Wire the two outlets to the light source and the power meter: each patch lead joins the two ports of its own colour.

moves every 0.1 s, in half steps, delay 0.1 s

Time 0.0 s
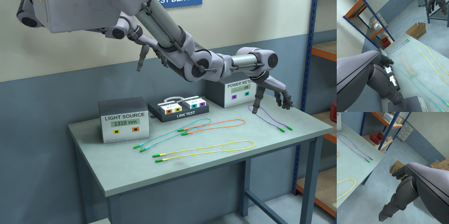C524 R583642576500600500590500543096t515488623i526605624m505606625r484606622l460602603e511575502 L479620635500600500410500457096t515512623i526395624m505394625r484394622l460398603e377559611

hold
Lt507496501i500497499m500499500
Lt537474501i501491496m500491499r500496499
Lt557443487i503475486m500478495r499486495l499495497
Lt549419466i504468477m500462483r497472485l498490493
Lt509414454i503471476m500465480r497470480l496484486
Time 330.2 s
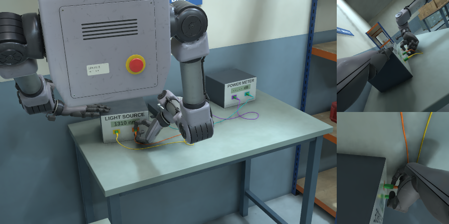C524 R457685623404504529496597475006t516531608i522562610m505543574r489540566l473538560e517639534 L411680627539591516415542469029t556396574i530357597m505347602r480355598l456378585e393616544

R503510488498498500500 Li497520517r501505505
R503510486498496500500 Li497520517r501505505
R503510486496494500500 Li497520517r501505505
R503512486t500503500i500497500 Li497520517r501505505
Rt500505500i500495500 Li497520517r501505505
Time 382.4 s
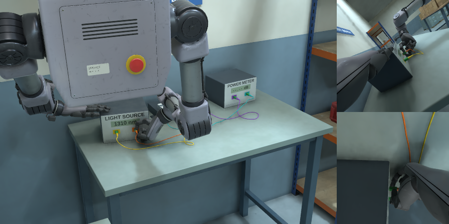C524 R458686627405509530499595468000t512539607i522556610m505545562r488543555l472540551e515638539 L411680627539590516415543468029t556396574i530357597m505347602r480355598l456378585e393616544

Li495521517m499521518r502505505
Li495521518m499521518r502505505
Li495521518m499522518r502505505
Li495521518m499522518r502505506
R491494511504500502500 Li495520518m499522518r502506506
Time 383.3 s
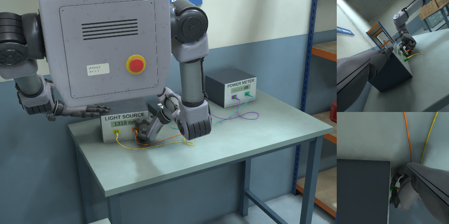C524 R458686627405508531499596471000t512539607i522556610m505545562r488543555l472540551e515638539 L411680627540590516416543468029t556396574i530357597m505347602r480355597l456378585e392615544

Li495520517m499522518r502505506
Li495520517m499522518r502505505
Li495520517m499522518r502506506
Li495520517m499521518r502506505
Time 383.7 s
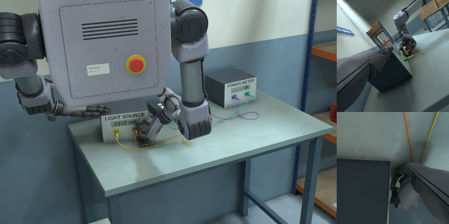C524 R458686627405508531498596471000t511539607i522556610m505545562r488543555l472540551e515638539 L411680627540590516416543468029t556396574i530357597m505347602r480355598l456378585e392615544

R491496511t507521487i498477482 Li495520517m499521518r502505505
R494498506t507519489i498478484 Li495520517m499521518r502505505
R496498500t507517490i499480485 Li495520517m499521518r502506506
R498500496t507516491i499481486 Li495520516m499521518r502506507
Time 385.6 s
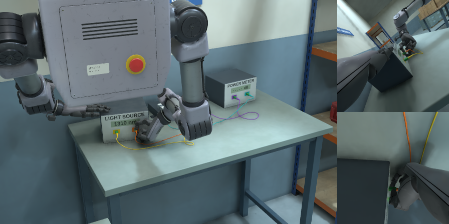C524 R458686626405507530498596471000t513537608i522555611m505545562r488543555l472540551e516638538 L411680627539591516415542469029t556396574i530357597m505347602r480356598l456378585e393616544

Rt500499500i500501500 Li495520518m499521518r502505506
Ri500501500 Li495520517m499521519r502505506
Rt500495500i500505500m500500501r500500501 Li495520517m499521519r502505505
Rt502493500i501506499m500499505r500498505l500499504 Li495520517m499521519r502504505
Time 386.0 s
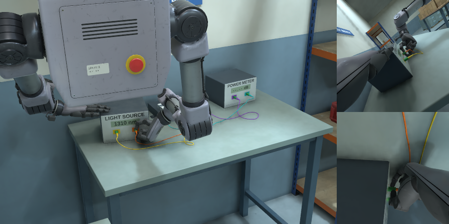C524 R458686626405507530498596471001t513535608i522557611m505545562r488543555l472540551e516638538 L411680627539591516415542469030t556396574i530357597m505346602r480355598l456378585e393616544

Rt502495500i500504499m500498507r500499505 Li495519516m499521518r502504504
R502504494t501499500m500498507r500499505l500499504 Li495519516m499522519r502504504
Ri500503500m500500506r500499505l500499504 Li495520517m499522518r502504504
Rt500501500m500501504r500499505l500499504 Li495520517m499522518r502505505
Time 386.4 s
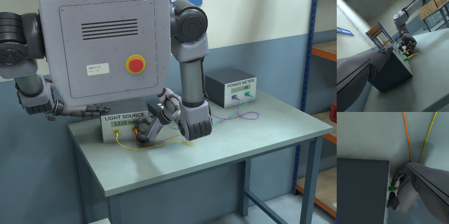C524 R457686626405507530498596471006t515530608i522560609m505542570r489541561l473539555e516638538 L411680627539590516415543469029t556396574i530357597m505346602r480355597l456378585e393616544

Rt501501500i501504500m500501503l500499503 Li495520517m499521518r502505505
R505506490l500499502 Li495520517m499521517r502505505
R507504490t501499500i501506501 Li495520516m499520517r502504505
R509506489t500499500i501506501 Li495520516m499520517r502505505
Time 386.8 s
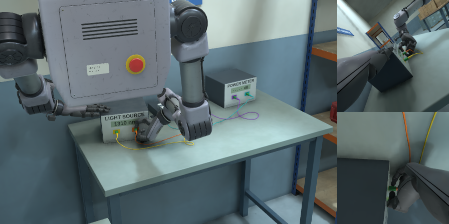C524 R457686626405507530498596471006t516531608i522560608m505544574r489540566l473538559e516639538 L411680627539590516415543469029t556396574i530357597m505347602r480356598l456378585e393616544

R513506489t500498500i501508501 Li495520516m499520517r502505505
R521504487 Li495520517m499520517r502505505
R527504486i501507501 Li495520517m499520517r502505506
R531506486t500499500i501506501 Li495520517m499520517r502505506
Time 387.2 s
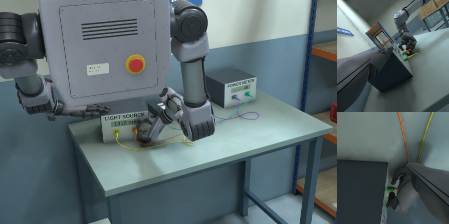C524 R460685625405508530498596471010t516529608i523565609m505544574r489540566l473538559e518638537 L411680627539591516415542469029t556396574i530357597m505347602r480356597l456378585e393616544

R527506488 Li495520517m499520518r502505506
R517506489 Li495520517m499520518r502505505
Ri500504501 Li495520518m499520518r502505505
Li495520518m499521518r502505505
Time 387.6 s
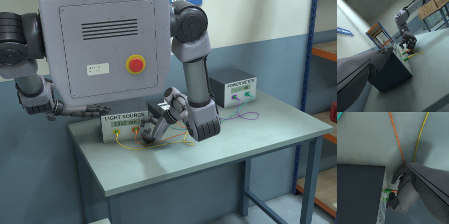C524 R464685624405508530498596471011t516528608i523566610m505544574r489540566l473538559e522638536 L411680627539591516415542469030t556396574i530357596m505346602r480355597l456378585e393616544

Ri500503501 Li495520518m499521518r502505506
R517502483 L497518488491498513500i495520518m499521518r502505506
R540494466i500502500 L498482494496500506500i495520517m499521518r502505506
R553474447 L499456488498500502500i495519515m499518515r502503503
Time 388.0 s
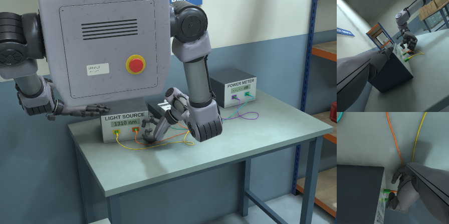C524 R466685623405508530499596471012t516528608i523568610m505544574r489540566l473538559e524638535 L411679627540590517416544469025t556396574i530361602m505351607r480359601l456378585e393616544

R550448435500500500500i500497499 L498446472i496511508m499515511r500497497
R552430435 L501442448500500504500i499496497m499499499r500496495
R558416443i500497499 L505444424500500500500i501483487m500487490r500496496
R551420457i500498500 L503452416i502484486m500484487
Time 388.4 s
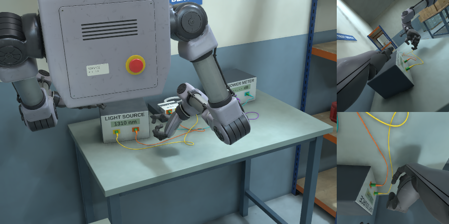C524 R478673610405509531499596471011t516528608i523566610m505544574r489540566l473538559e542634523 L411667619540590517415544469013t556396574i528372611m505365618r480357599l456378585e396625534

R538436470 L501460426i501489489m500489490r500499499
R525452482 L500470442498500502500i500496495m500491491
R517470487 L500480460i500498497
R510482493 L499488476i500499499
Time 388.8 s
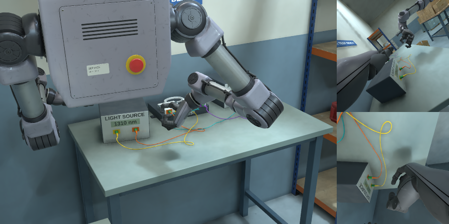C524 R486660604405509530499596471010t516528608i522565610m505544574r489540566l473538559e565620521 L411659604539590517415543468028t556396574i530358598m505348604r480355598l456378585e400633519

hold
L500500498
hold
hold
hold
